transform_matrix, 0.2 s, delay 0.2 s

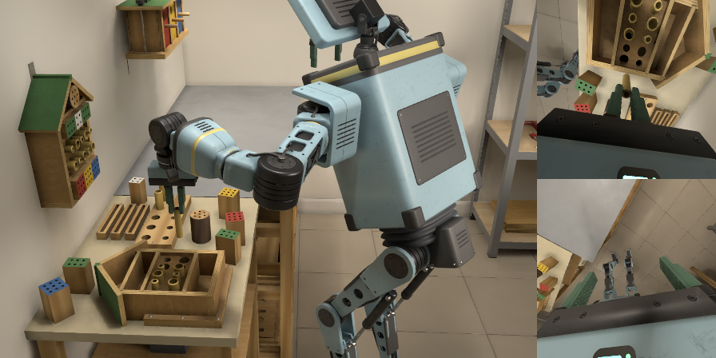R 399 -166 1173, 0 0 -100, 0 -100 0, 110. L 198 603 985, 0 0 -100, 73 68 0, 15. Base. Camera -837 1251 1665, 66 -61 -45, -68 -73 -1
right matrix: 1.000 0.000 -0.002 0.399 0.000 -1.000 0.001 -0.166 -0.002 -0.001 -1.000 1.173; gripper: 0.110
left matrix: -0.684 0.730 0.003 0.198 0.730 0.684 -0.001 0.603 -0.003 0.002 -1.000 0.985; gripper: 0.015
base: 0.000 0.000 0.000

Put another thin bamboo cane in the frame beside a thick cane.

right matrix: 1.000 0.000 0.001 0.399 0.000 -1.000 0.001 -0.166 0.001 -0.001 -1.000 1.174
left matrix: -0.684 0.729 0.005 0.151 0.729 0.684 0.000 0.635 -0.003 0.004 -1.000 0.965; gripper: 0.000
